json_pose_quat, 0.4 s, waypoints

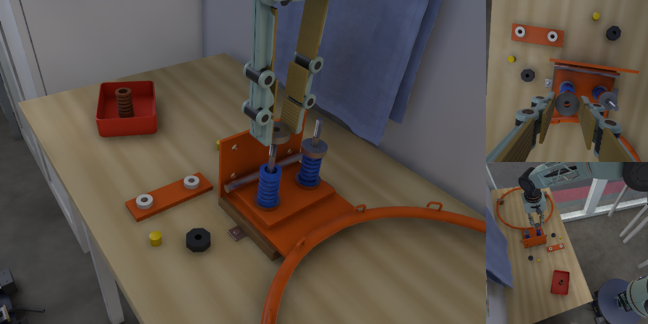R 690 671 191, 0 0 -100, 1 100 0, 39. Camera 1007 358 465, -61 50 -62, 60 80 5
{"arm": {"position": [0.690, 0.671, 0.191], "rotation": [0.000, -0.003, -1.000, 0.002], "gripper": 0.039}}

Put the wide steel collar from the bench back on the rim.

{"arm": {"position": [0.690, 0.671, 0.185], "gripper": 0.033}}
